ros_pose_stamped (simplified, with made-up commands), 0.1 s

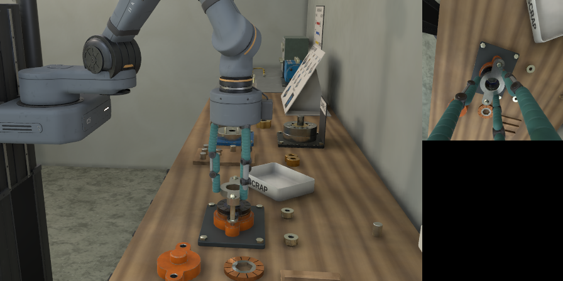R 511 -166 941, 0 0 -100, 50 87 0, 58. Base. Camera 549 -1053 1295, -9 96 -28, 100 10 0
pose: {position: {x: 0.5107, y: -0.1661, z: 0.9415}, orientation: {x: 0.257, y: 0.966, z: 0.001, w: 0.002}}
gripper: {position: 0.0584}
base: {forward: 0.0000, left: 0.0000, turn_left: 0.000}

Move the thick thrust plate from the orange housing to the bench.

pose: {position: {x: 0.5081, y: -0.1604, z: 0.9697}, orientation: {x: 0.257, y: 0.966, z: 0.000, w: 0.002}}
gripper: {position: 0.0494}
